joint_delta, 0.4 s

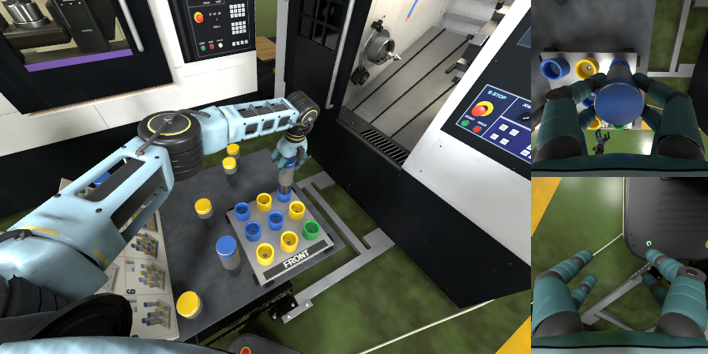R joints 8 15 -114 32 6 -15 17, 87 -234 508, 0 0 -100, 0 100 0, 63, tips 19 -40 131, 19 40 131, -19 40 131, -19 -40 131. L joints 85 9 -96 49 -97 81 -4, 614 100 1009, 9 10 -99, 70 -71 0, 28, tips 19 22 130, 19 -23 130, -19 -24 131, -19 23 131. Torso joints 811. Base. Head 17 49. Camera 128 23 1509, 63 20 -75, 30 -96 0

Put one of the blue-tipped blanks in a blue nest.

R501500499501502500499501t500501500i500500500m500500500r500500500 L499500500500501500500508t500505500i500495500m500495500r500505500 B500500500
